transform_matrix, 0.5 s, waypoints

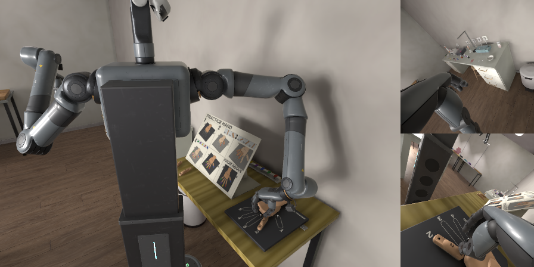R -63 -427 52, 8 9 -99, 70 70 12, 22, tips 17 28 123, 25 66 125, 6 66 124, -13 40 67. L 373 450 440, 0 0 -100, -100 0 0, 96, tips 17 13 122, 29 -106 123, 6 -107 125, -18 -107 121. Base. Camera -716 -105 716, 91 -9 -42, -10 -99 0
right matrix: -0.707 0.702 0.082 -0.063 0.707 0.701 0.094 -0.427 0.009 0.124 -0.992 0.052; gripper: 0.022; thumb: 0.017 0.028 0.123; index: 0.025 0.066 0.125; middle: 0.006 0.066 0.124; ring: -0.013 0.040 0.067
left matrix: 0.000 -1.000 0.000 0.373 -1.000 0.000 -0.001 0.450 0.001 0.000 -1.000 0.440; gripper: 0.096; thumb: 0.017 0.013 0.122; index: 0.029 -0.106 0.123; middle: 0.006 -0.107 0.125; ring: -0.018 -0.107 0.121
base: 0.000 0.000 0.000

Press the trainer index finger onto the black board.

right matrix: -0.707 0.703 0.081 -0.063 0.707 0.701 0.093 -0.429 0.009 0.123 -0.992 0.043; gripper: 0.023; index: 0.026 0.067 0.125; ring: -0.013 0.041 0.066
left matrix: 0.000 -1.000 0.000 0.374 -1.000 0.000 -0.001 0.450 0.001 0.000 -1.000 0.440
